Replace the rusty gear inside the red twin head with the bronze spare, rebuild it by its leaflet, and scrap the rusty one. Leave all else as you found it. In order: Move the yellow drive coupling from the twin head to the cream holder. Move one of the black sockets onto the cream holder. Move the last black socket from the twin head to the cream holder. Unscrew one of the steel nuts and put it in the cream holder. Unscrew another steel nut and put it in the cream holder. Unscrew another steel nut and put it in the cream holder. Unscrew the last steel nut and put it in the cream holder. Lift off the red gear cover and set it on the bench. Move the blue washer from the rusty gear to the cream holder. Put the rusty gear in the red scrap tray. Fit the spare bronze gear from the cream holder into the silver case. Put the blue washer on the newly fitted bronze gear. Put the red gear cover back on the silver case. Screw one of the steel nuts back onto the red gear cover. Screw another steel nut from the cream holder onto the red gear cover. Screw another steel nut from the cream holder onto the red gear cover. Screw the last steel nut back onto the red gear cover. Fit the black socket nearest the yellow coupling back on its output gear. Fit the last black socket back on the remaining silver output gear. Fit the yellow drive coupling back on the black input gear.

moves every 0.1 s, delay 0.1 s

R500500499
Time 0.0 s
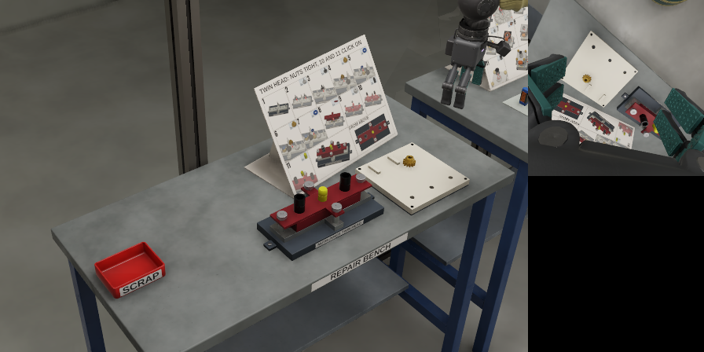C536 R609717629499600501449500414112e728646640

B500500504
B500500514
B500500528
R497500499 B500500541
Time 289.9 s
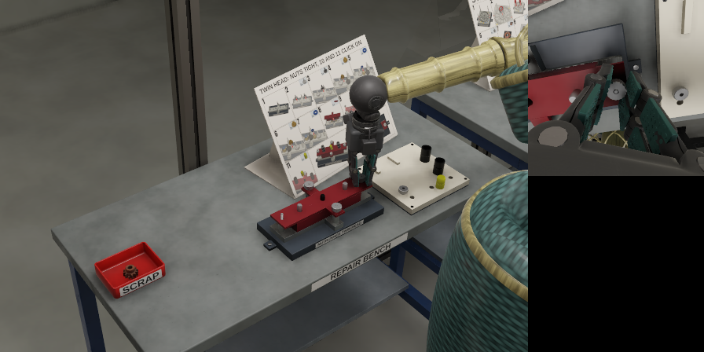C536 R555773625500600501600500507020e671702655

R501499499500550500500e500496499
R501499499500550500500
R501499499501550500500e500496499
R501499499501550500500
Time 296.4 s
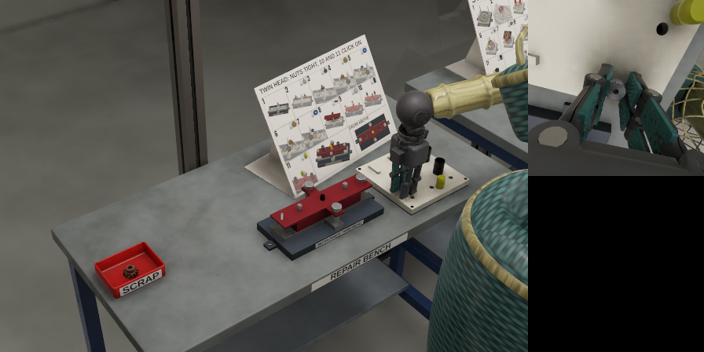C536 R583786630499600501560501420020e702711647

R500483500
R497471499500495500500
R493461496500486499500e495489501
R484460491500474499500e484487505
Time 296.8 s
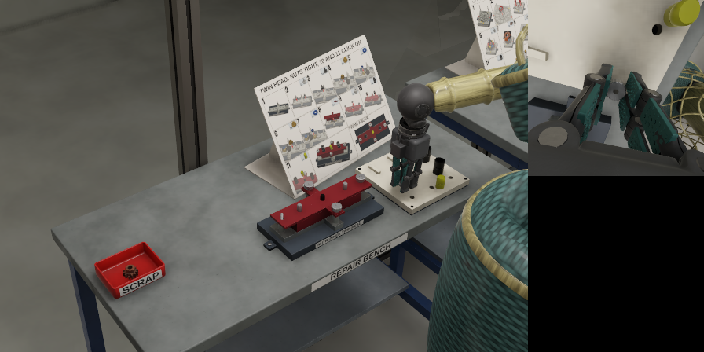C536 R583779630499600501563501422020e702709647

R473467486500463500500
R463478481500457500500
R457490476500456499500e448482513
R453497474500456500500e443487512
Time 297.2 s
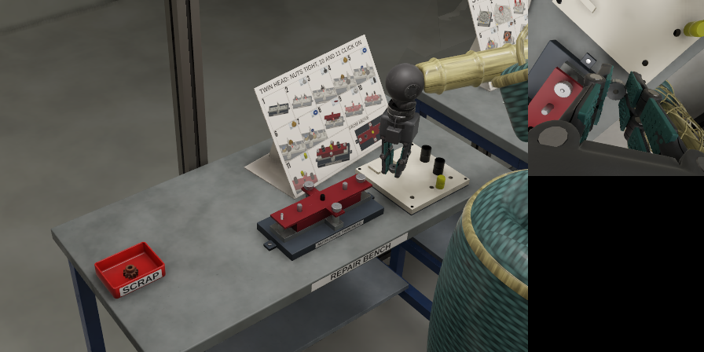C536 R572765624500600501593501463020e690701650

R452499474499456500500e442490510
R453499475499456500500e442492507
R452500474500455501500e443495505
R452500474500455501500e442497502
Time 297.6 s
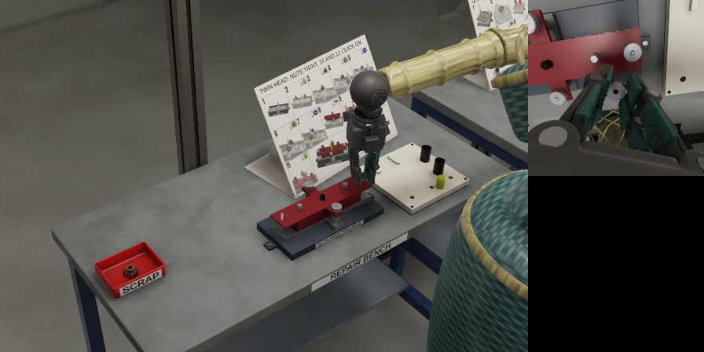C536 R552764613501600501596499529020e664696655

R452500474499456501500e444499500
R452500474499456501500e445502498
R453500474500455500500e444502495
R453501475500455500500e445503493
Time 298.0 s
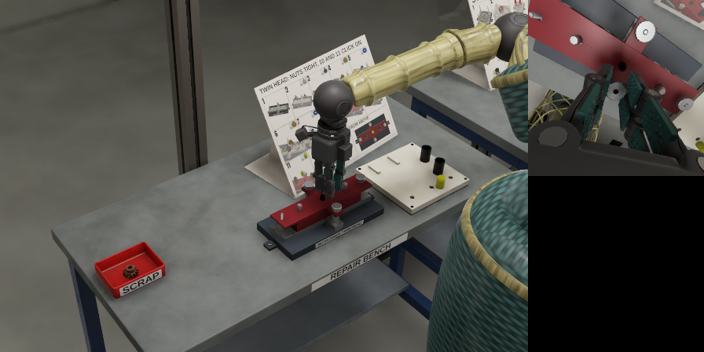C536 R531764602500600501556499583020e639695655

R453502475499456501500e447507491
R458504478499461501500e454509491
R469509483500470501500e465509492
R481511490500481501500e479508495
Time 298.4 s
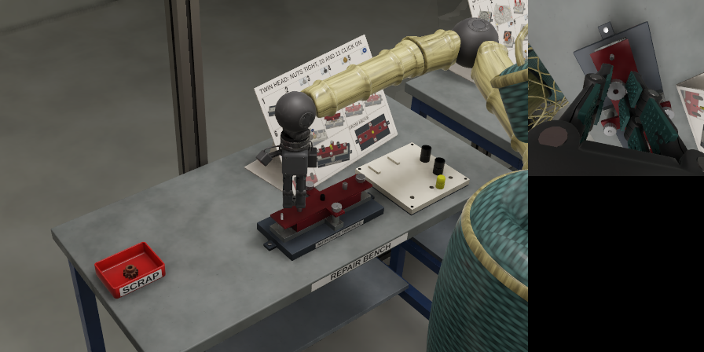C536 R511765591501600501495499600020e615698651

R493511496500492501500
R500512500
R501514501
R500512500
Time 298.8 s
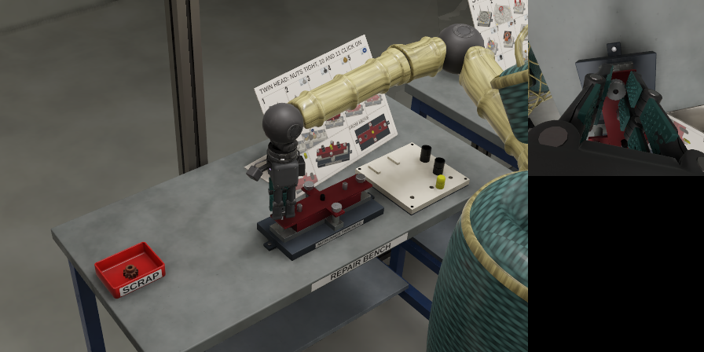C536 R506770589500600501477499597020e610700650

R500506499
hold
R501502500
hold
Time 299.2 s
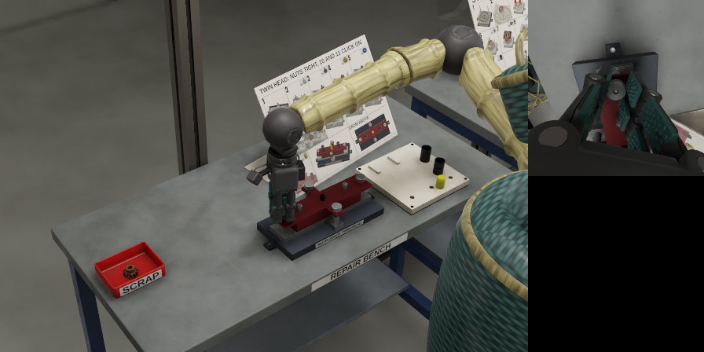C536 R506773589500600501477499597020e609701650

R501502500500512500500e501502501
R501502500500532500500e500499500
R501502500500546500500e500495499
R501502499500550500500
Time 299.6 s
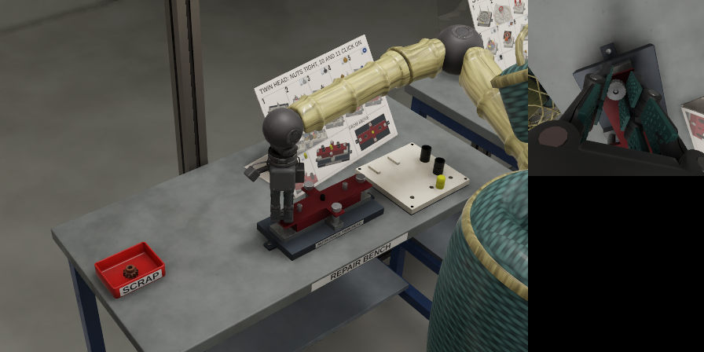C536 R506773589500600501508499600020e609701650

R501502499500551500500e500492498
R501502499501551500500e501493499
R500502499501551501500e500492498
R500502499501551501500e500491498
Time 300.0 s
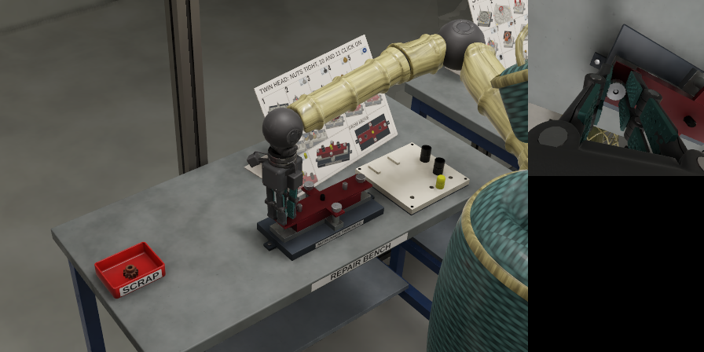C536 R506773589500600501574500567020e609697649

R500502499500551500500
R500501499500551500500e499491497
R500501498500551500500
R500501498500551501500e498491496
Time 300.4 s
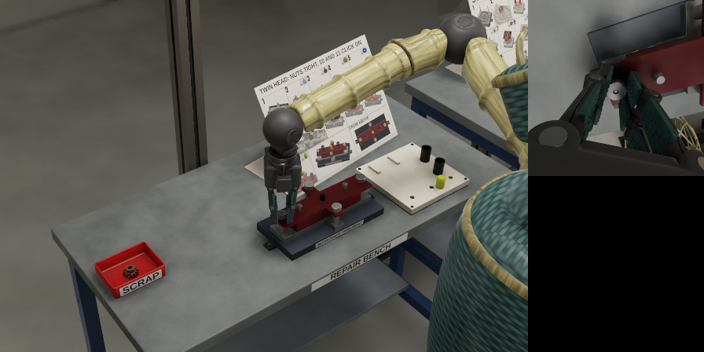C536 R506773589500600501600500497020e609693648

R500501498501551501500
R500501498500551500500e499489496
R499501498500552500500e498490496
R499501498500553501500e499489496
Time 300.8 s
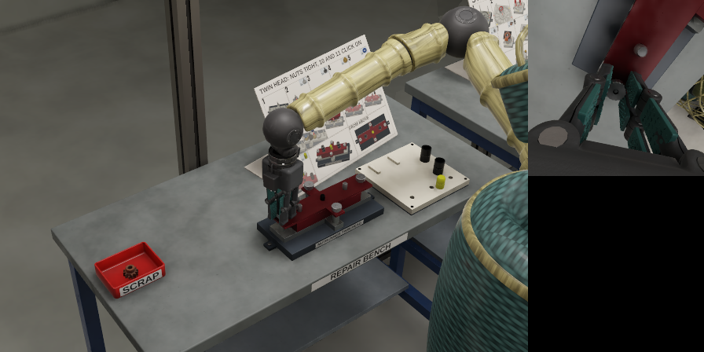C536 R506773589500600501570501429020e609688646

R499501498500554501500e499487495
R499501498500554500500e498486494
R499501499500553500500e498486494
R499501499500553501500e498485493
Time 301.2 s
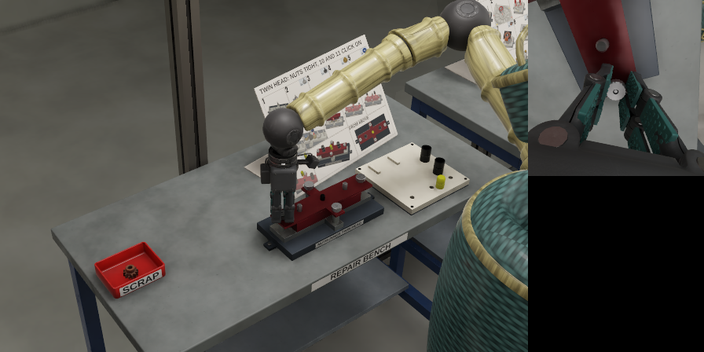C536 R506773589500600501498501400020e608682644

R499501499501554501500e498484492
R499500499501553500500
R499500498500553500500e497483491
R499500499500554501500e498484492
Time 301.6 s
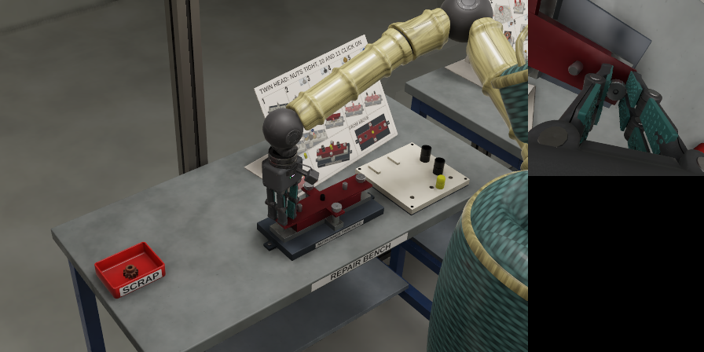C536 R506773589500600501427501432020e607675641

R499500499500554501500e497482490
R499500498501553500500e496481488
R499500498501552500500
R499500498500552501500e496479486
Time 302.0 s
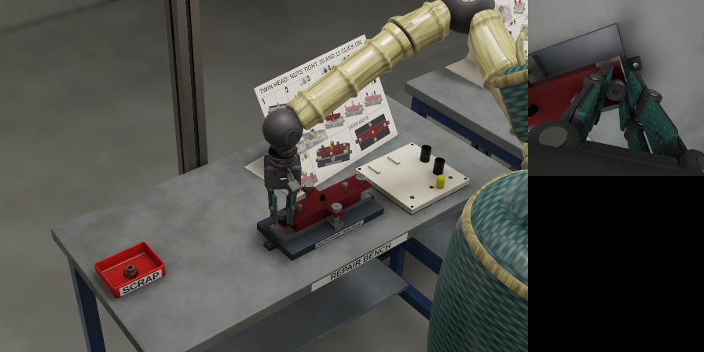C536 R506773589500600501400500505020e606668637

R499500498500539501500
R499500498500518500500
hold
hold
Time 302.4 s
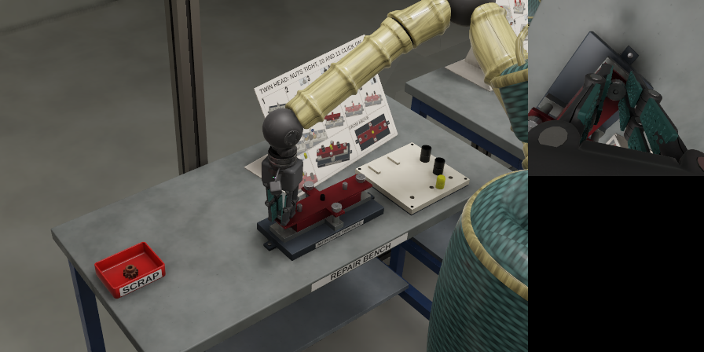C536 R506773589500600501412500548020e604661632

R499500498500500500510
hold
hold
R501499501
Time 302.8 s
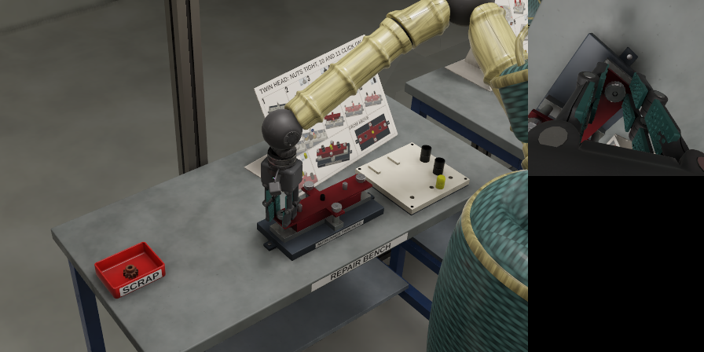C536 R506773588500600501413500548030e604661632

R501500501500495500500e503504504
R501500500500476500500e505512510
R500500500500457500500e504519513
R500500501500449500500e505520514
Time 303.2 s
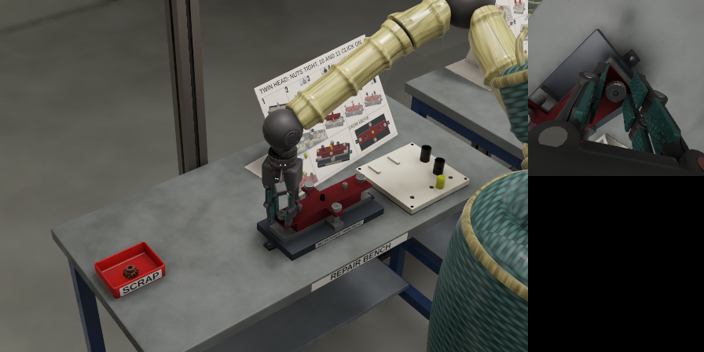C536 R506773589500600501403500525030e605663634

R500501500500448500500e504520513
R500500500500447500500e503519511
R500500500500447499500e502518510
R500500499500448499500e502518509
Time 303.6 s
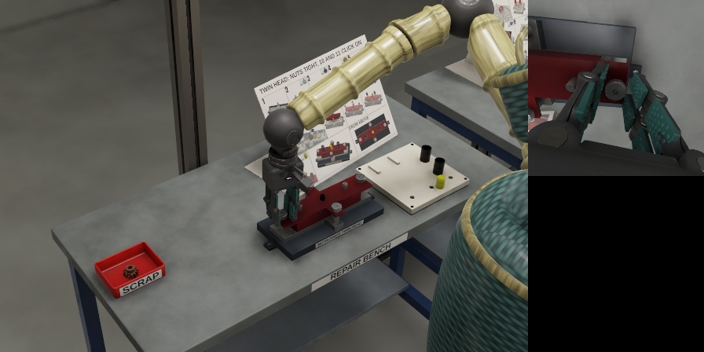C536 R506773589499600501414500448030e607672639

R499500499500448500500
R500501499500448500500e502516508
R500500500500448499500e501517508
R500501500500447499500e501516507
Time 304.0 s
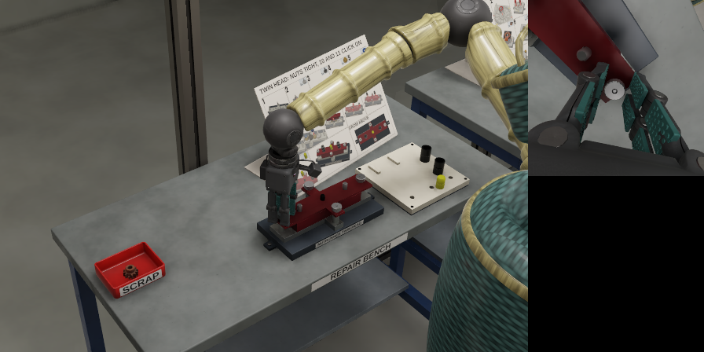C536 R506773588500600501476501403030e608679643

R500500500500447500500e501515506
R500500499500448500500e502514506
R500500500500448500500e501513505
R500501500500448499500e501513505
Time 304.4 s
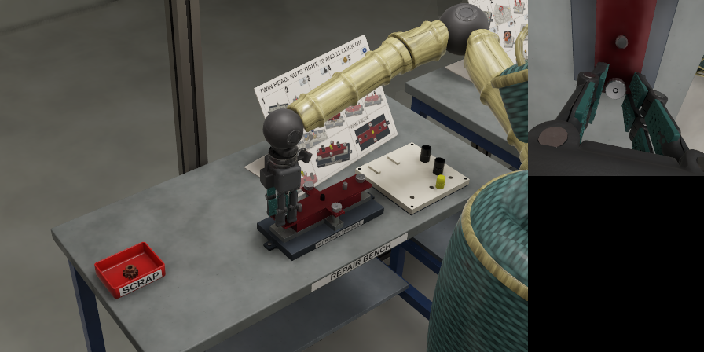C536 R506773589499600501553501415030e608686646

R500500500500449499500e500512504
R500500499500450500500e501512504
R500500499500450500500
R500500500500450499500e500510503
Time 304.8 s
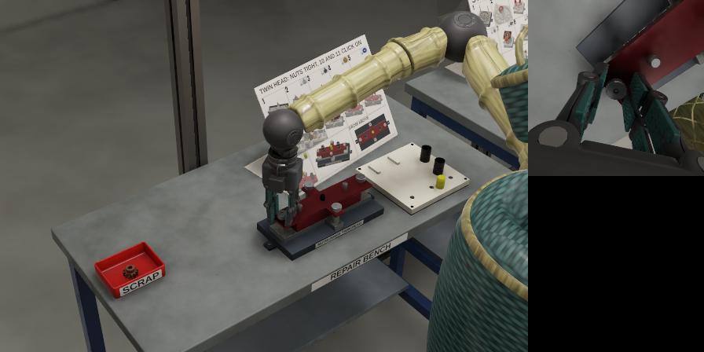C536 R506773589500600501597501477030e609691648

R500500500500450499500e500513504
R500500500500450500500
R500500500499450500500e501511503
R500500499499450499500
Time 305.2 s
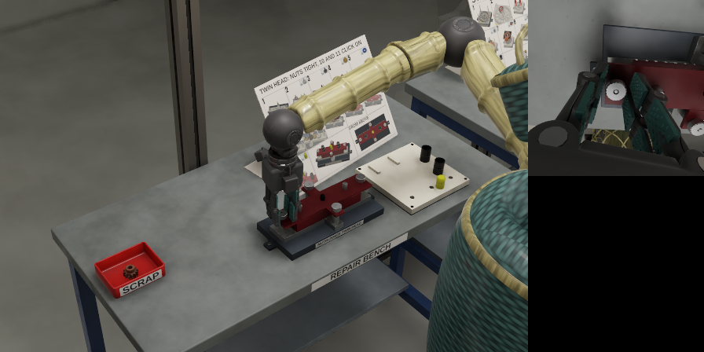C536 R506773589500600501586500550030e609695649

R500501500500450500500e500510502
R500500500500450500500e501511503
R500500499500460500500
R500500500500479500500
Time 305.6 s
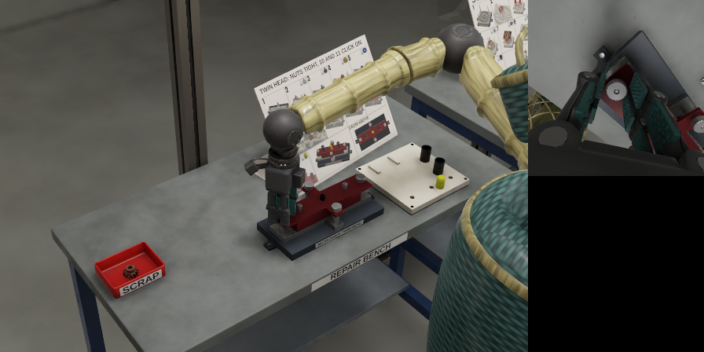C536 R506773589500600501530499595030e609700650

hold
hold
hold
hold
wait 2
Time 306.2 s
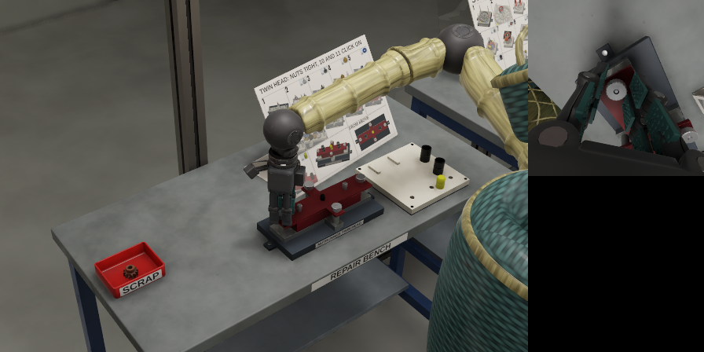C536 R506773589500600501519499598030e609700650

hold
R500500500500500500469
hold
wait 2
R500500500500510500500
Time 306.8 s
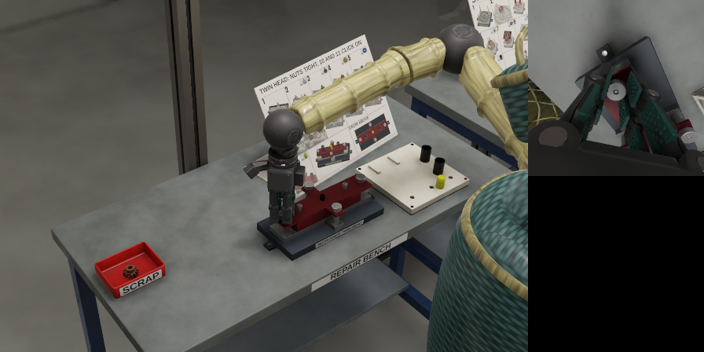C536 R506773589500600501519499598020e609700650

R500500500500530500500e499498499
R500500500500544500500
R500500500501549500500e498491497
R500499500501550500500e500491498
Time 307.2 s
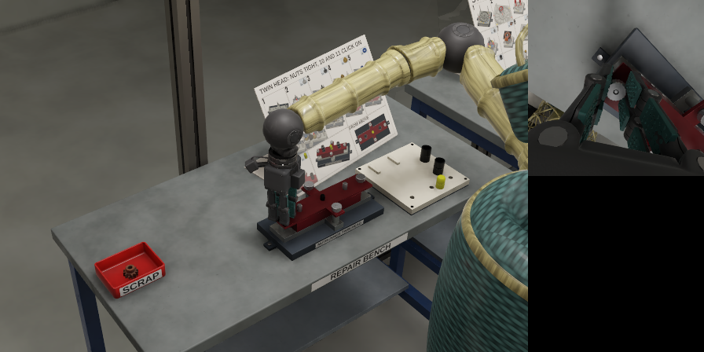C536 R506773589500600501555500584019e609698650

R500499500501550500500e500491498
R500499500501550500500
R500499500501550500500e499489497
R500499500501550500500
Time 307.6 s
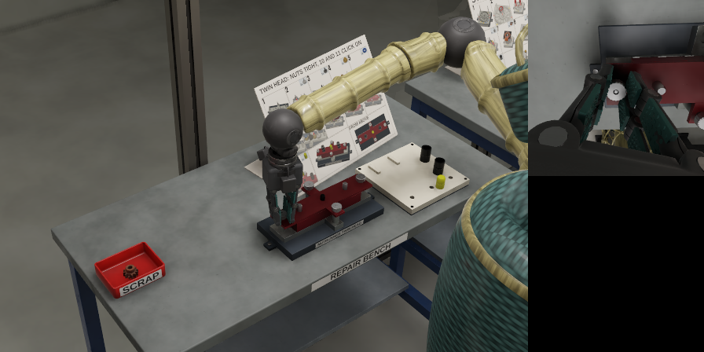C536 R506774589500600500597500523019e609694649

R500499500501550500500e499488496
R500499500501550500500e499489496
R500499499501550500500e499488496
R500499499501551500500e498487495
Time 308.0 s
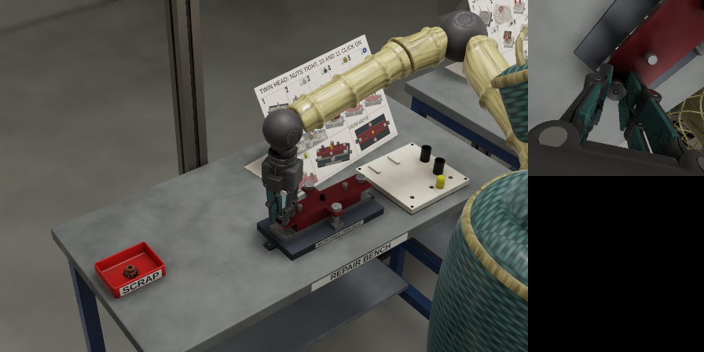C536 R506774589500600500586500449019e609690647

R500499499501552500500e498485494
R500499499501553500500e498485494
R500499499501553500500e498485494
R500499499501552500500e498484493
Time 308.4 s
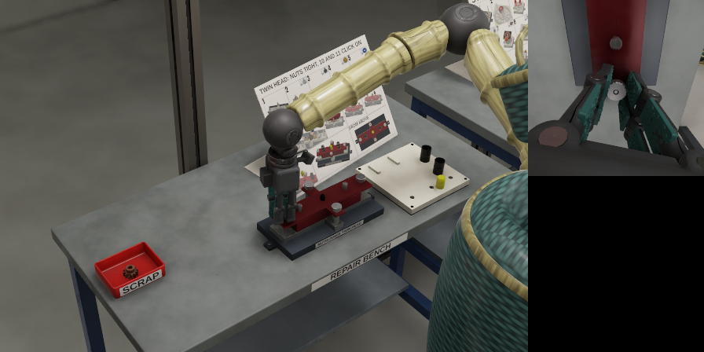C536 R506774589500600500524500403019e608685645

R500499499501552500500e498483492
R500499499501552500500e497483492
R500498499501552500500e496483491
R500498499501553500500e496482490
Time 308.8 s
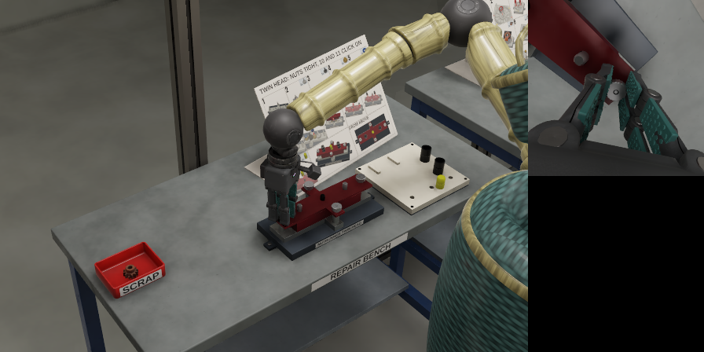C536 R506774589500600500448500415019e608678643

R499498499501553500500e496481489
R499498499501552500500e496480488
R499498499501552500500e496480488
R499498499501553500500
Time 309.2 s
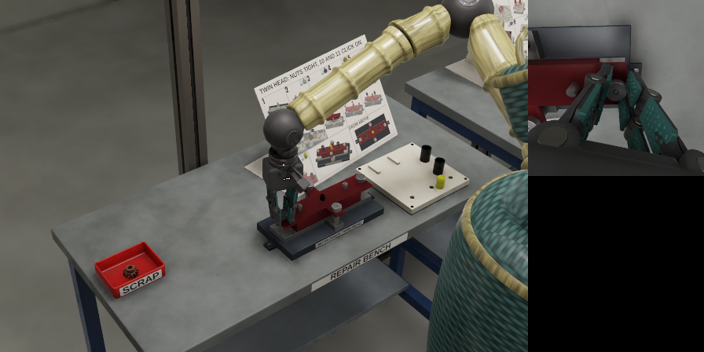C536 R506774589499600500403500478019e607671638

R499498499501552500500e495478486
R499498499501536500500
R499498499500515500500
R499498499500503500500
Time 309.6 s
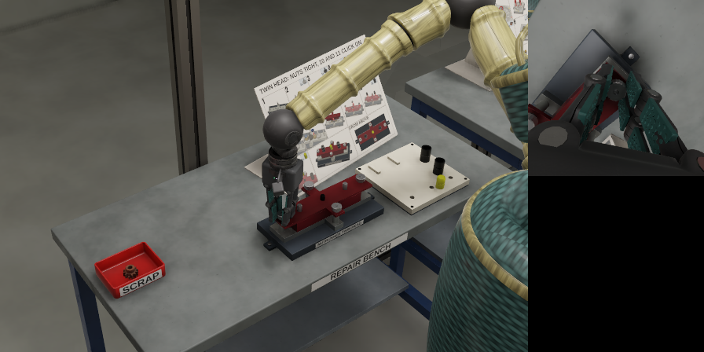C536 R506774589500600501411499546019e605663633

hold
R499498499500500500511
hold
hold
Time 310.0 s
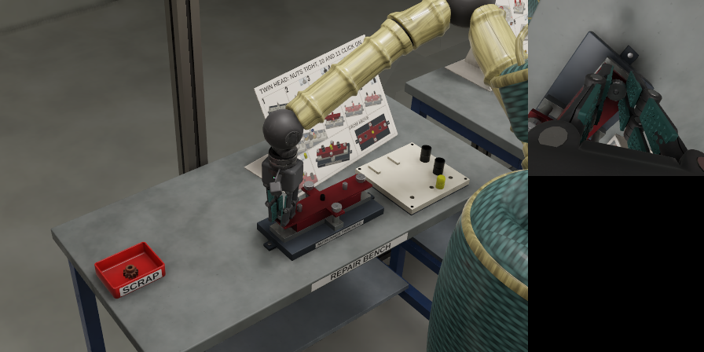C536 R506774589500600501413499549022e605662633

hold
R501500500500499500500
R501500500500484500500e503507505
R500500500500463500500e504516511
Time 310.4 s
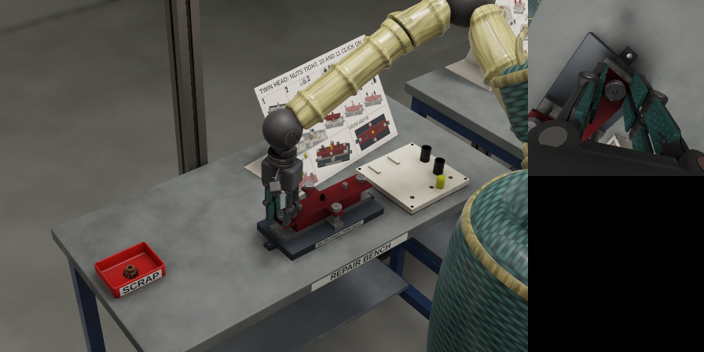C536 R506773589500600501413499548031e605662633

R500500501500451500500e504520513
R500501500500448499500e503520513
R500500499500447499500e503520512
R500500499500447500500
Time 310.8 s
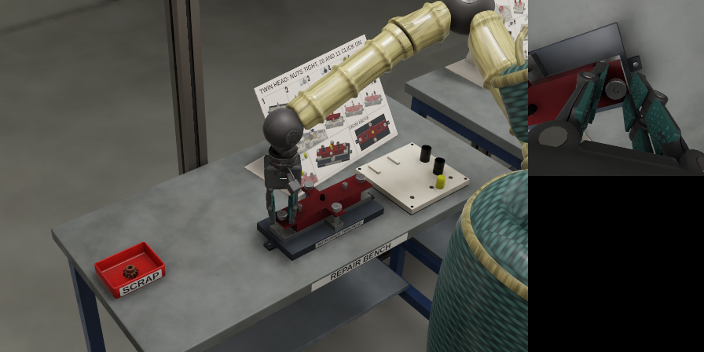C536 R506773589500600501401500485031e606670638

R500500500500448500500e503517509
R500500500500448499500e501519509
R499501500500447499500
R499500499500447500500e502515507
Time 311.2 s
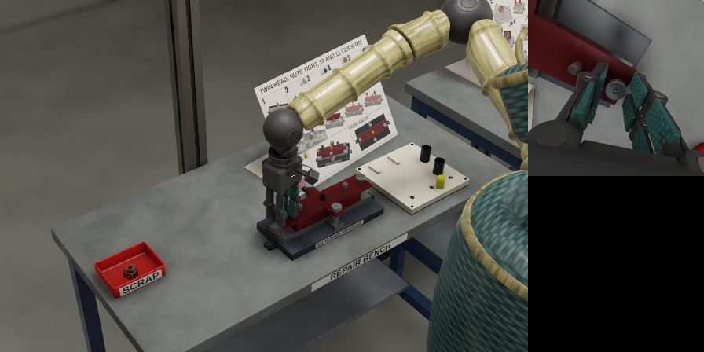C536 R506773589500600501442501418031e608678642

R500500499500448500500e502517508
R501500500500448500500e502516507
R500501500500448499500
R500500500500447499500e501513505
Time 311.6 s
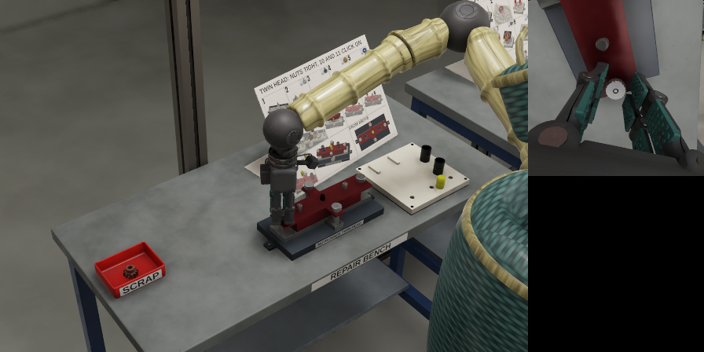C536 R506773589500600501518501402031e608684645

R500500499500447500500e502515506
R500500500500449500500e502514505
R500500500500450499500
R500500499500450499500e501511504
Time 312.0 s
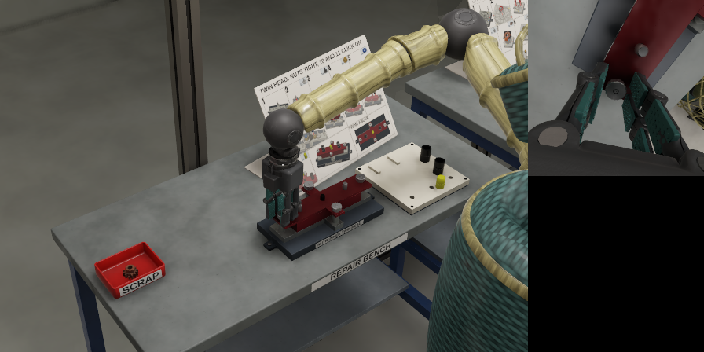C536 R506773589499600501583501444031e609690647

R500500499500450500500
R500501500499450500500e501512504
R500500500500450499500e501512504
R500500500500450499500
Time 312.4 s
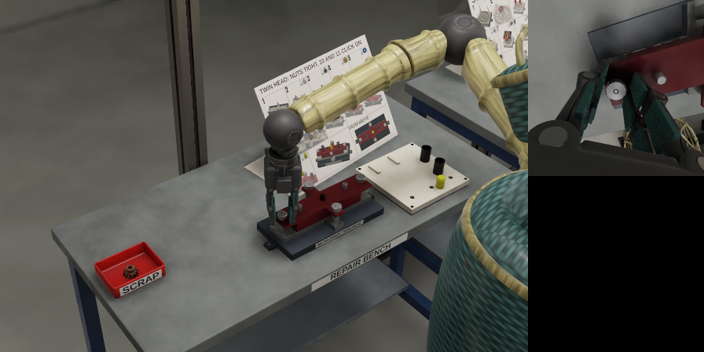C536 R506773589500600501599500517031e609694649

R500500499500450500500e502509503
R500499500500450500500e501511503
R500500501500450499500e499510502
R499500500499454500500
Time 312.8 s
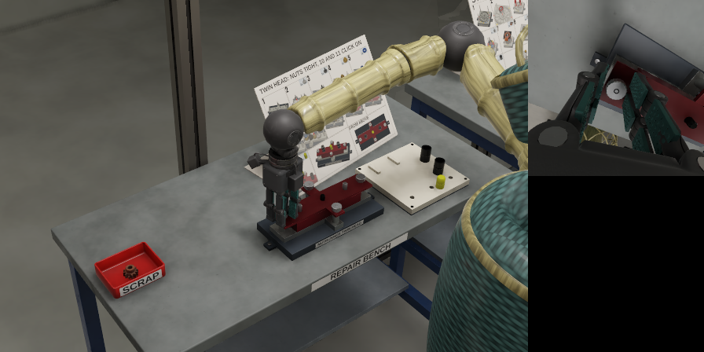C536 R506773589500600501560499580031e609699650

R500501499500471500500
Re501502501
R500499499500499500500
R500500500
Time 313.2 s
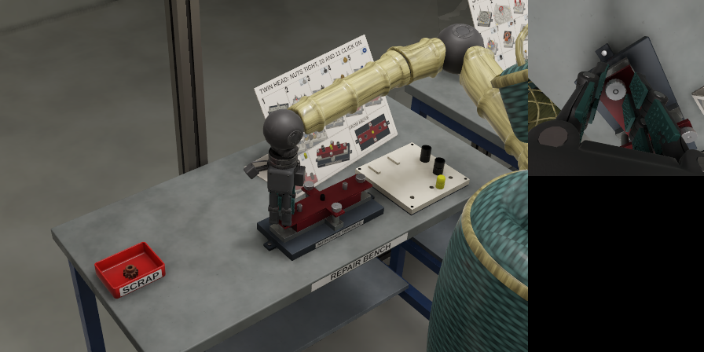C536 R506773589499600501519499598031e609700650

R500500500500500500469
hold
hold
hold
